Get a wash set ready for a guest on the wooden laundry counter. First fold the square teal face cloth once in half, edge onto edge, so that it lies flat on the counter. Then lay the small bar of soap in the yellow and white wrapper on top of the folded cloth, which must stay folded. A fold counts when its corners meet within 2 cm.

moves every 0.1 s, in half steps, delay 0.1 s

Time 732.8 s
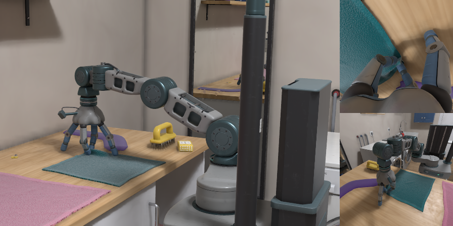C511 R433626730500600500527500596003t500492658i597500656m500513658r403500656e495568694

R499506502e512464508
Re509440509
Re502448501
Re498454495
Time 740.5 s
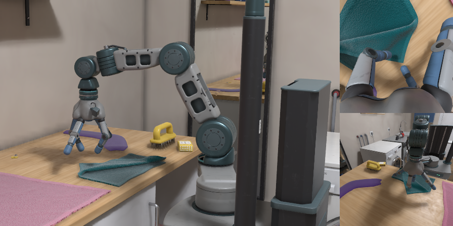C511 R439614692501600500409501541041t500470657i624500638m500530657r376500638e508539675

R500500500
R500502500499496502500
R501508507499484502500
R501516516500472500500
R501522521500464500500
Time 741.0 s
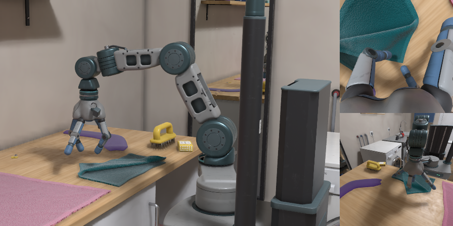C511 R439615692500600500407500537041t500470657i624500638m500530657r376500638e508539675

R499524520500462500500
R501526516500464500500
R500528513500466500500e498516508
R501530507500472500500e499516506
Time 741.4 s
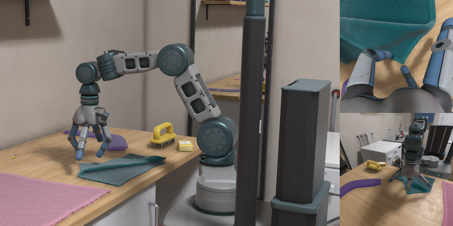C511 R439620696500600500401500510041t500470657i624500638m500530657r376500638e507540677

R501528503500480500500e496508503
R498522499500488500500
R500516500
R500508500
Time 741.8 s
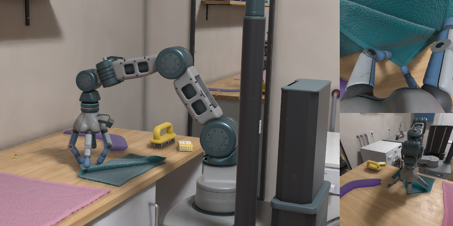C511 R439626697501600500400500494041t500470657i624500638m500530657r376500638e506543678

R500506500
hold
Rt500504500m500496500
hold
Rt500505500
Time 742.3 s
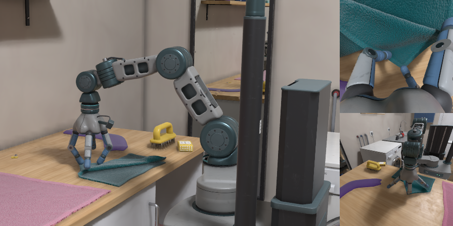C511 R439626697500600500400500494040t500471657i624500638m500529657r376500638e506543678

Rt500504500m500496500
Rt500504500m500496500
Rt500504500
Rt500504500m500496500
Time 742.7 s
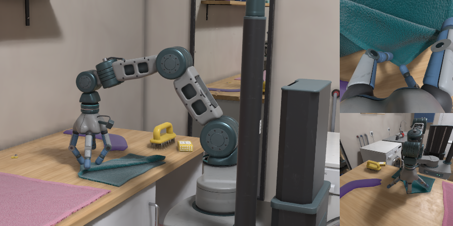C511 R439626697500600500400500494030t500476657i624500638m500525657r376500638e506543678

Rt500504500
Rt500504500m500496500
Rt500504501m500497501
Rt500504501m500497501
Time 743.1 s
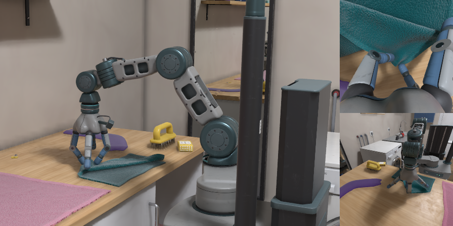C511 R439626697500600500400500494022t500480657i624500638m500521657r376500638e506543678

Rt500498500m500496500
Rm500495500
Rt500497500m500495500
hold
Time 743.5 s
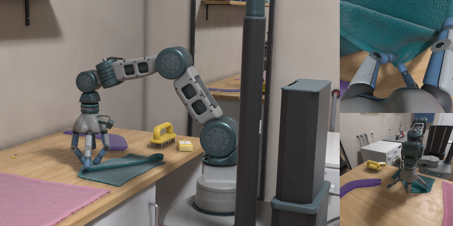C511 R439626697500600500400500494016t500482657i624500638m500517657r376500638e506543678

Rm500496501
Rm500496501
Rm500496500
Rm500495500
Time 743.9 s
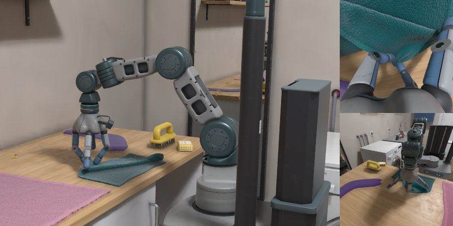C511 R439626697500600500400500494011t500481657i624500638m500511657r376500638e506543678

Rm500495500
hold
Rm500495500
Rm500497500
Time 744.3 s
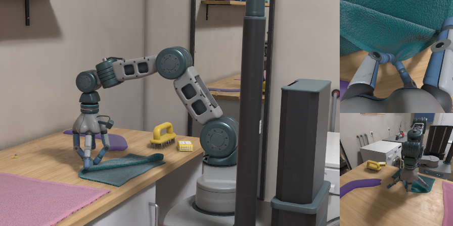C511 R439626697500600500400500494006t500481657i624500638m500506657r376500638e506543678

Rt500503499i499500501m500495497r501500501
Rt500507497i496500504m500491494r504500504
Rt500508497i493500506m500489494r507500506
Ri493500506r507500506
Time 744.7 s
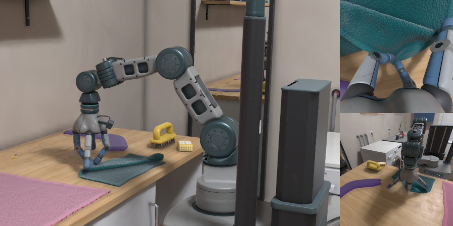C511 R439626697500600500400500494004t500482657i622500640m500505657r378500640e506543678

Ri493500506r507500506
Ri493500505m500490494r507500505
Ri493500505r507500505
Ri493500505r507500505
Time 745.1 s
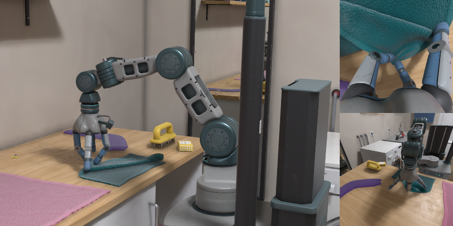C511 R439626697500600500400500494004t500482657i614500647m500504657r386500647e506543678

Ri493500505r507500505
Rt500507497i493500504r507500504
Ri497500502r503500502
hold
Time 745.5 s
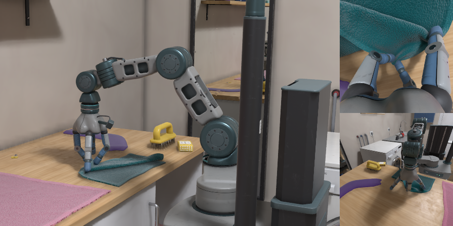C511 R439626697500600500400500494004t500482657i606500652m500505657r395500652e506543678

Ri497500501r502500501
Ri498500501r501500500
R503498499500510500500i498500501
R504482497500524500500i496500502r502500501
R506470492500534500500r504500502
R508464488502538501500r505500502
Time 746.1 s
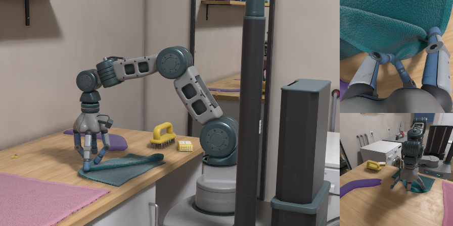C511 R439625697500600500400500502004t500482657i604500653m500505657r396500653e507542678

R515466483500538500500i497500502
R517466477500538500500i497500502r504500502
R521468475500538500500i497500501
R525472470500538500500i500500499
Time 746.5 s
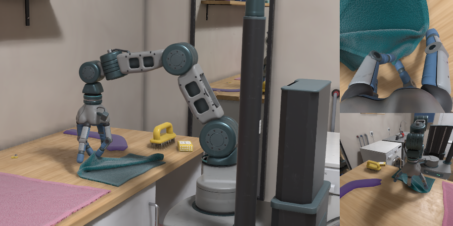C511 R442617693500600500405500530004t500482657i600500655m500505657r401500655e511539676

R529476467498538499500i501500499
R531478464499538497500i499500500
R532482462499538497500
R533486458500538500500
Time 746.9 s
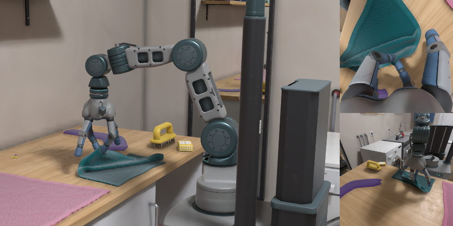C511 R448612686500600500417500556004t500482657i599500655m500505657r403500656e518536672

R534490456500538500500
R534494456500536500500
R534498456498536499500
R536500457498538499500
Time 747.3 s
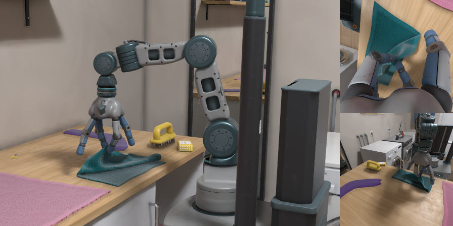C511 R455609677500600501436499577004t500482657i598500655m500505657r403500656e527533669

R535504459498538499500
R532510460500538500500
R530514461500538500500
R528516465498538499500
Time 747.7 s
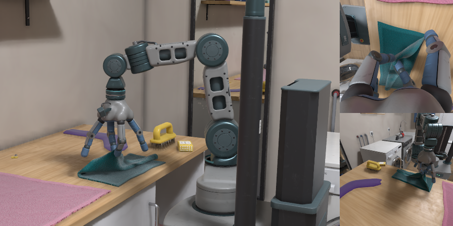C511 R463610669500600501460499592004t500482657i598500655m500505657r403500656e534532668

R526518468498538499500
R525520472498538499500
R520524476500538500500e511502490
R515526483500538500500
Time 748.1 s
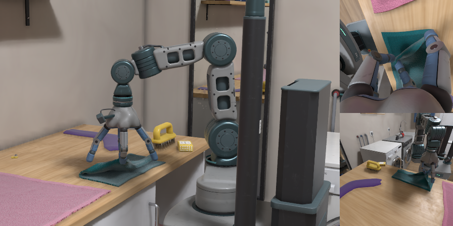C511 R469614661500600500487500599004t500482657i598500655m500505657r403500656e539531667

R511528485500536500500
R506530492498536499500
R504522495498530499500
hold
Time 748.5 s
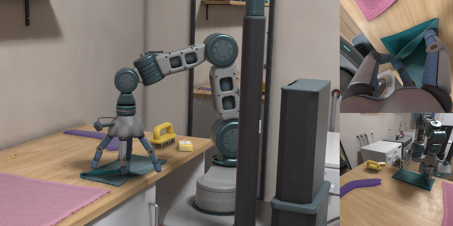C511 R471620658500600500515500599004t500482657i598500655m500505657r403500656e539532665

R500502500
hold
hold
hold
R500504500t500506498i502500499m500492495r497500499
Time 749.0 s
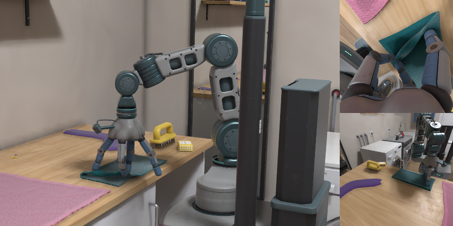C511 R472622658501600500521500598003t500482657i598500655m500505657r403500656e539532665

R500506500t500501499i511500494m500503498r487500493
R500506500t500495500i520500488m500515500r485500491
R499502497t500493500i519500488m500519500r479500485
R496500485t500493501i514500490m500518501r483500487
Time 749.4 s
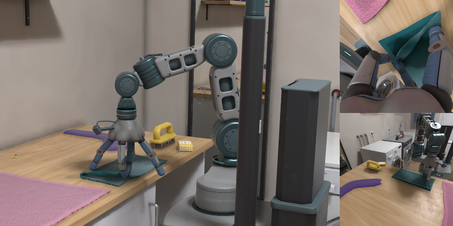C511 R472623658501600500521500598013t500480657i611500648m500512657r391500650e538532665

R493500472i510500492m500510501
R491500467t500499500i507500494m500503500r494500495
R492500465
R492500465
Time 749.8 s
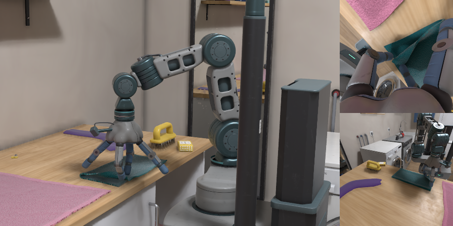C511 R470623652501600500521500598031t500475657i623500639m500525658r377500639e537532665

R491500467
R491500467
R493496468t500493500m500506500
R495478478t500482500m500518500
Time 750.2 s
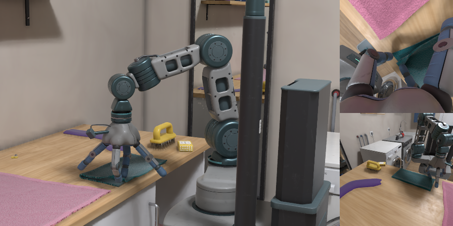C511 R469623645501600500521500598030t500475657i624500638m500525657r376500638e534532664

R497456488t500477500m500523500
R499432493t500483500
R501418498500502500500
R511418523500510500500
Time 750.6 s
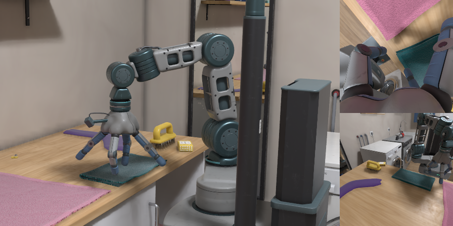C511 R468612642500600500521500598074t500453657i624500638m500546657r376500638e535531664

R524432551500518500500
R536460577500526500500
R540488592501530498500
R543500600501530498500
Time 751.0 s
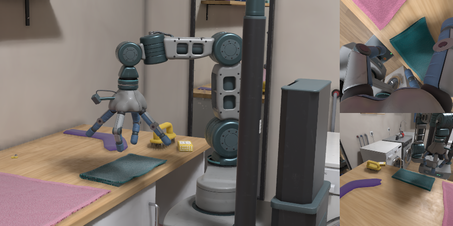C511 R474600655500600499536501593078t500452657i624500638m500548657r376500638e544531667

R545502601501530498500
R546500599502532501500
R544502599502532501500
R544502599503530499500
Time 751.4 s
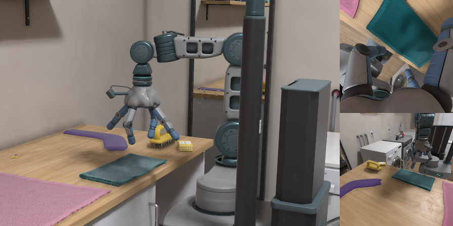C511 R483600677500600499556501583078t500452657i624500638m500548657r376500638e554531666

R544502599501530498500
R542500598501530498500
R541500599503530499500
R541502599503530499500
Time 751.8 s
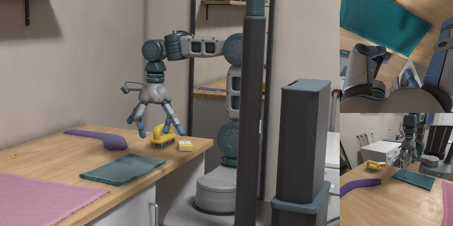C511 R493600698500600499573500568078t500452657i624500638m500548657r376500638e556531665

R543502600502532501500
R543502600502532501500e491508529
R543502600503530499500
R542502598503530499500
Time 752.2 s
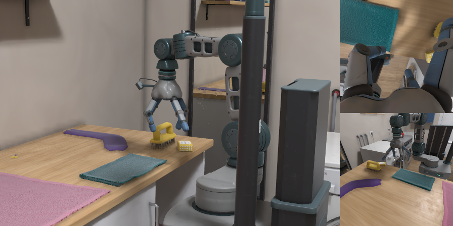C511 R502600720500600499587500549078t500452657i624500638m500548657r376500638e554531669

R539502599502530501500
R541502599502530501500
R543502600503530499500
R539508599501528498500
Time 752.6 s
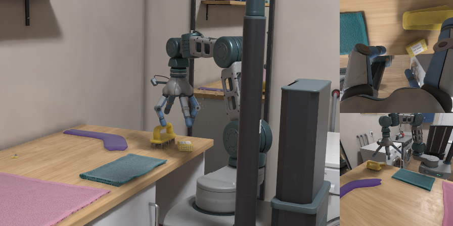C511 R511601741500600499596501528078t500452657i624500638m500548657r376500638e550534679

R536518592501524498500e485530564
R525542568503514499500
R514560536
R503560512
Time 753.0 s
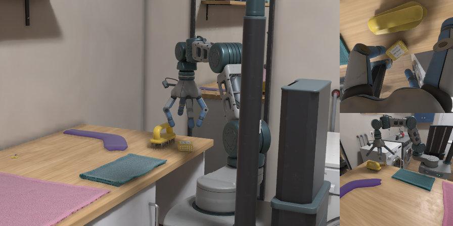C511 R518607758500600499599500514078t500452657i624500638m500548657r376500638e548539692

R498548504
R498526499
hold
hold
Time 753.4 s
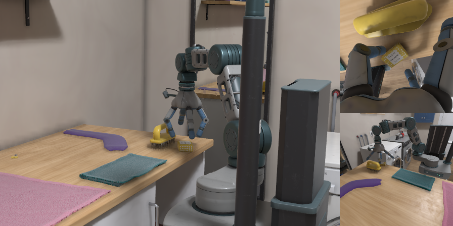C511 R519615759501600500599499514078t500452657i624500638m500548657r376500638e547541694

hold
R499522493500504500500m500499500
R500542487500508500500t500504499i498500502m500494499r502500502
R501546489t500500501i500500501m500499500r501500500
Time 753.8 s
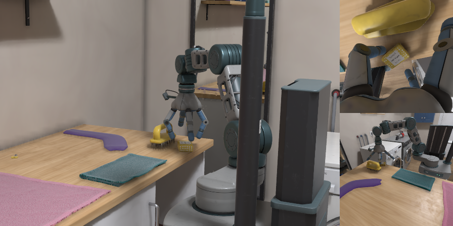C511 R518618758501600500599499513077t500452657i624500638m500548657r376500638e547541693

R500538496499504502500t500504499i499500501m500494499r502500501
R498522499t500500501i501500499m500501501r499500499
R500506500
hold
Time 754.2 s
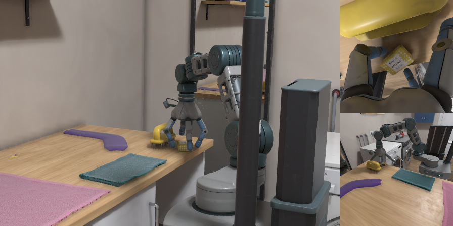C511 R518625757500600500600500510071t500454657i624500639m500545657r377500639e548541694

Rt500505500m500495500
hold
Rt500506500m500494500
Rt500506500m500494500
